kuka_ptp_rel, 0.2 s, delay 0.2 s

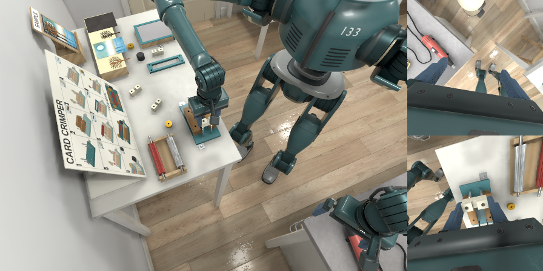R joints 107 42 -114 113 -83 74 8, 415 -160 127, 1 0 -100, 86 -50 1, 50. L joints 98 53 -91 91 -85 96 -142, 498 298 202, 0 0 -100, 0 -100 0, 110. Torso joints 425. Base. Camera 761 78 832, -37 -27 -89, -61 79 1

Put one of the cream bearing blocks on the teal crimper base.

R: PTP_REL {A1 -0.10, A2 -0.06, A3 -0.03, A4 -0.04, A5 -0.09, A6 -0.07, A7 0.04}
R: GRIP(39.7)
